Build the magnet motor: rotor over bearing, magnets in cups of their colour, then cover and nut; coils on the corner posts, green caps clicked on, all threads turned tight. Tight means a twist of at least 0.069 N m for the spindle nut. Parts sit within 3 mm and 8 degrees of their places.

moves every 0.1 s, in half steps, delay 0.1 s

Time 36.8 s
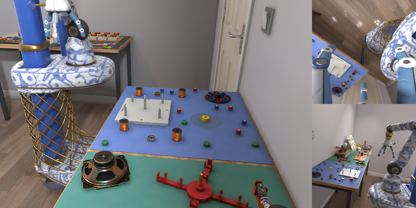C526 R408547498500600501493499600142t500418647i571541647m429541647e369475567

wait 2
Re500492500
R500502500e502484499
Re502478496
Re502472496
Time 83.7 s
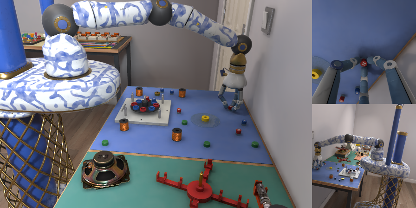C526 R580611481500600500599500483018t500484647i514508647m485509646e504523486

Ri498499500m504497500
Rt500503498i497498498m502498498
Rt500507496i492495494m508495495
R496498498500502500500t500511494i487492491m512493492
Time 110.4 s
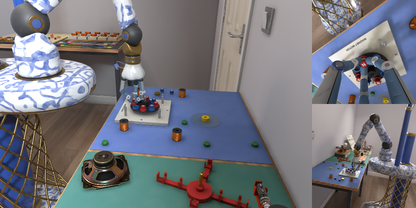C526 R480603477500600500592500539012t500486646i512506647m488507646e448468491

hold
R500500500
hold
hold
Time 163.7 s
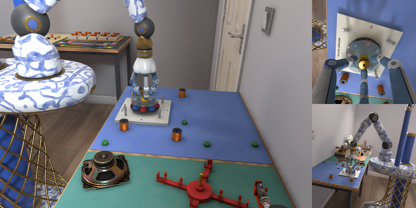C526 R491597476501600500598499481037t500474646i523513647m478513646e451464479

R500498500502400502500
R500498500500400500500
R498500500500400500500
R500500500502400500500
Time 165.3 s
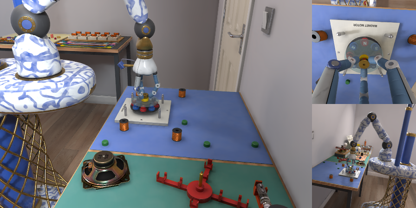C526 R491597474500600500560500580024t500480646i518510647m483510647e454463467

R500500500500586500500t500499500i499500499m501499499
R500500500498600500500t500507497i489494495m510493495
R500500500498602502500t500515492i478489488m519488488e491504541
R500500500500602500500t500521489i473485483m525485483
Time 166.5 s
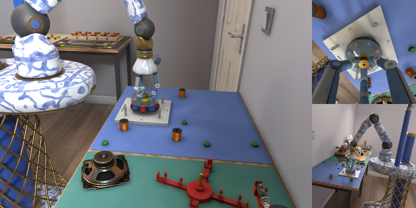C526 R491597475500600501533501405020t500482646i516508646m485509646e449467487

R500498500498542500500
R500498498498534500500e493506522
R500498498500528500500
R500498498500526498500
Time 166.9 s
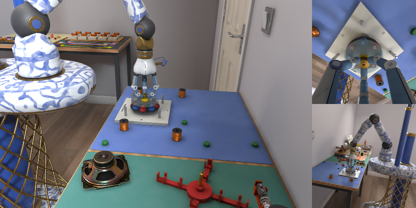C526 R491597475500600500505500400020t500482646i516508646m485509646e448468491

R500498498500526500500
R500498498500528500500
R500498498500528500500
R500498498500526500500
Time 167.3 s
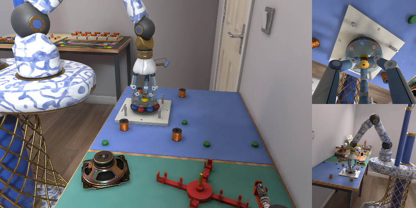C526 R491597475500600501483501401020t500482646i516508646m485509646e448469493

R500498498498526500500
R500498498498526500500
R500498498500526500500
R500498498500526500500
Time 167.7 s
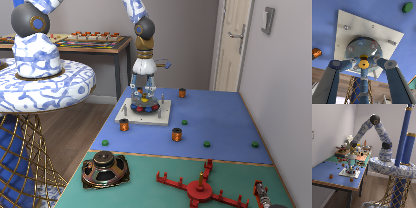C526 R491597475500600500464500407020t500482646i516508646m485509646e447470495

R500498498500526500500
R500498498500526500500
R500498498500526500500
R500498498498520498500
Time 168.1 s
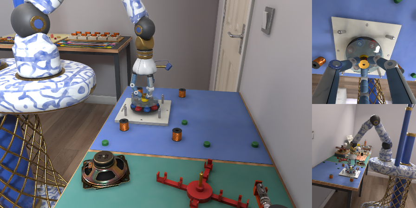C526 R491597475500600501445500416020t500482646i516508646m485509646e447471497

R500498498498512500500
R500498498500508500500
R500498498500508500500
R500498498500510500500
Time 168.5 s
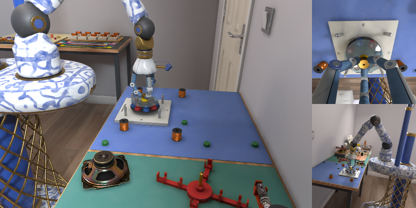C526 R491597475500600500439500421020t500482646i516508646m485509646e446471498

R500498498500510500500t500520489i475489484m523484484
R500498498500508500500
R500498498500508500500
R500500500500500500500
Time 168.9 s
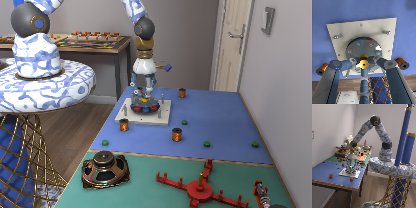C526 R491597476500600500433500426020t500482646i516507646m486510646e446471499

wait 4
Rt500518491i476490486m520485486
Rt500508497i489495495m510492495
Rt500499500i500500501m500500501
Rt500499500i501500500m499501500
Rt500499500i501501500m499501500
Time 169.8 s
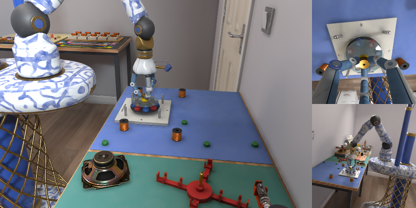C526 R491597476500600500435500424024t500480646i518508647m484511647e446471498

Rt500499499i501501499m498501499
Rt500497499i503502499m497501499
Rt500490500i508506500m490505500
Rt500490501m491504501
Rt500493501i505505501m493503501
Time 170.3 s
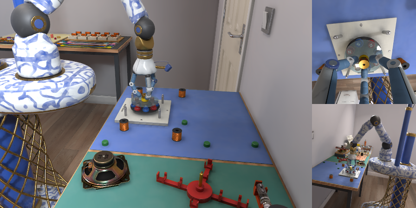C526 R491597475500600500434500424039t500472646i524513646m477514646e446471498

R500498500500498500500
R500498500500468500500
R500498500500426500500
R500498500500404500500
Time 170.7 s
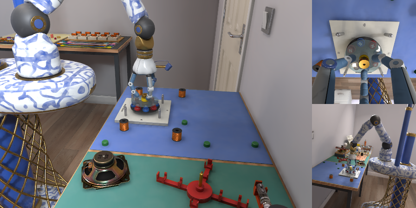C526 R491597475500600500458500409044t500470646i526515647m474515647e447470496

R500498500500400500500
R498486506500420502500
R497470516500450500500
R491478543500466500500
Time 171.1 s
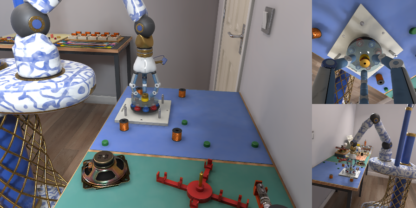C526 R491593477500600500516500401044t500469646i526515647m474515647e445465490

R485496573500470500500
R484508589500472500500
R482514591500472500500
R481520587500470502500e483518543
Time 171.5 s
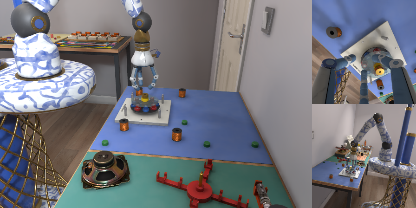C526 R487594495500600499538499407044t500469646i526515647m474515647e440466497

R481522587502470502500e485522541
R483522583502470500500e488520535
R483524573502470500500
R487526555502470500500
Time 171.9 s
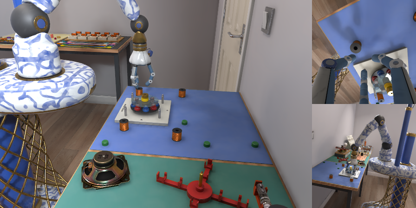C526 R483600513500600500559500419044t500469646i526515647m474515647e437471506

R492524539502472500500
R495516520502480500500
hold
hold
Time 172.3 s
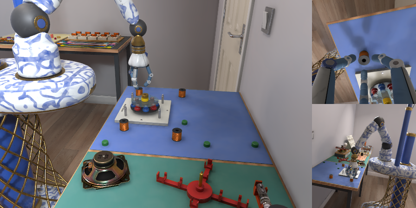C526 R482603519500600500570500429044t500469646i526515647m474515647e438474508

R500498498500500500500
hold
R500506500t500503500i497498500m504498500
R500524498t500504500i496497500m505497500
R500534498t500504500
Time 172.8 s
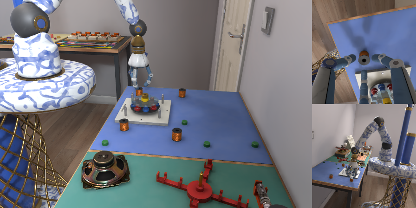C526 R482604518500600500570500429042t500471646i525514647m475515647e440475508

R500526498t500504500i496498500m505497500
R500512498t500504500i496498500m505497500
Rt500504500i496498500m505497500
R500500500t500504500i496498500m505497500
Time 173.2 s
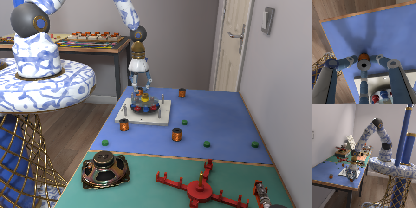C526 R482609518500600500570500429031t500476646i521512647m481511647e442477509

Rt500501500i498499499m503498499
Rt500507497i490494495m510494494
Rt500513494i483490491m518490490
R500494498t500516492i479488488m521488487
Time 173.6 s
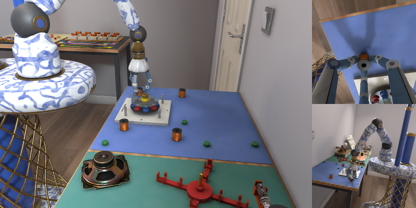C526 R482609518500600500570500429027t500478646i519510646m483510646e442477509

R497470490500496500500t500515493i480489489m520488489
R494448474500492500500
R489438445500492500500m519488489
R483440423500492500500
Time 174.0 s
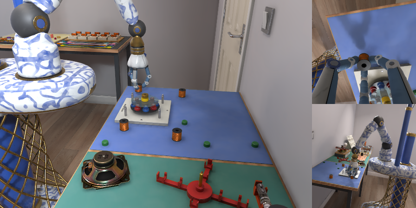C526 R480600512500600500573500432026t500478646i519510646m484510646e438469502

R483452417498492500500
R483468423498492500500
R486488441498492502500
R492500460498492502500
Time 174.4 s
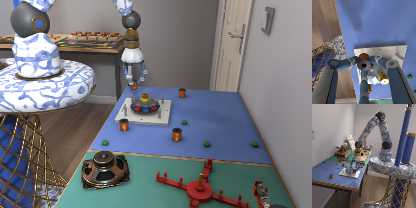C526 R477593495500600500577500437026t500478646i519510646m484510646e437460491

R497502482
R498500496
hold
hold
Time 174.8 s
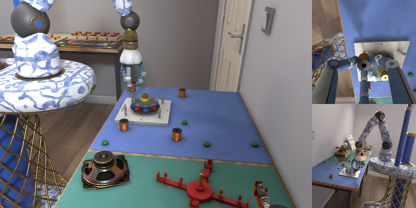C526 R476593493500600500579500438026t500478646i519510646m484510646e437460490

R500504498
R500510496i479490489
R502512496
R502514498
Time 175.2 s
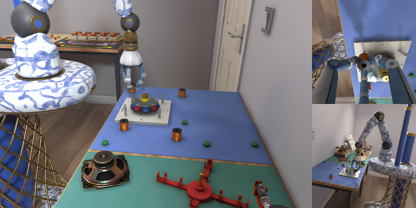C526 R476595493500600500579500438026t500478646i519510646m483510646e439461490

R500516500
R498518500
R498526498
R500534498
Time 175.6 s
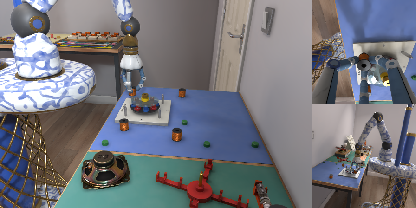C526 R476600493500600500579500438026t500478646i519511646m483510646e443464491

R500532498
R498526500
R498516500
R500508498
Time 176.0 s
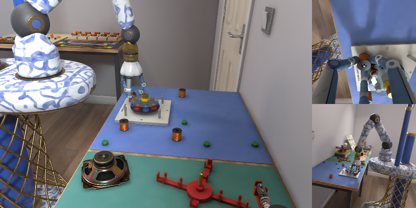C526 R476606493500600500579500438026t500478646i519511646m483510646e448468492

R500504498
hold
hold
R500498500
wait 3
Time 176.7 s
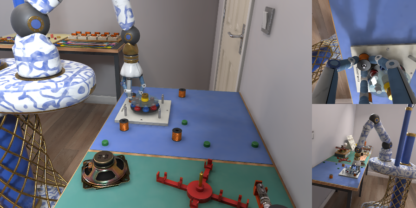C526 R476606493500600500579500438027t500478646i519511646m483510647e448468492

R500500500t500509496i487494494m512492494
Rt500502499i498499499m502499499
Rt500499500i501500500m499500500
Rt500499500i501501500m499501500
Rt500498500i501501500m499501500
Rt500498500i502501500m498501500
Rt500493500i506503500m492504500
Ri505503500
Rt500496500m494503500
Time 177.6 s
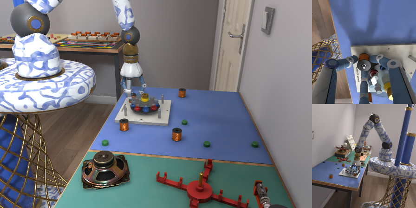C526 R476606493500600500579500438038t500472646i524513646m478513647e448468492

hold
R502490500500498500500
R504468502500492500500
R519450509500486500500
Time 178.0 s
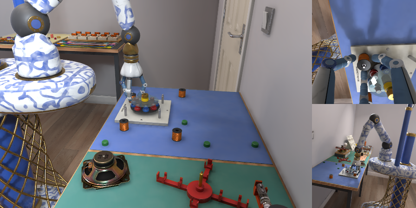C526 R477605493500600500579500439045t500470646i526515647m474515647e446466491

R549446521500486500500
R578460533500486500500
R593484538500486500500
R597502542500486500500
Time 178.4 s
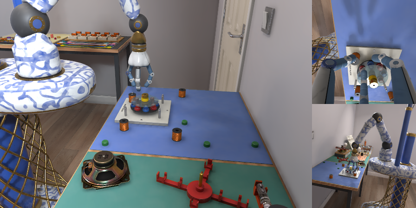C526 R489595498500600500586500449045t500470646i526515647m474515647e445467494

R597514542502484500500
R597520542502484500500
R597522540502486498500
R593522540502486498500
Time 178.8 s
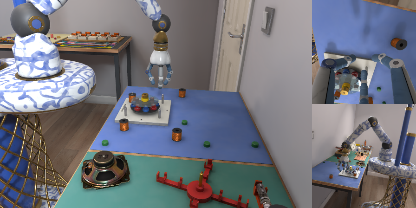C526 R511597507499600499591500459045t500470646i526515647m474515647e456480498

R586520537502486498500
R574520531502486498500
R558518524502486498500
R537514516502488498500
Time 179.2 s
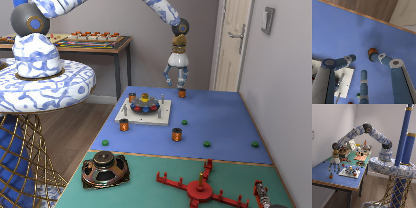C526 R529602515499600499595500469045t500470646i526515647m474515647e466495499

hold
R504502502
hold
hold
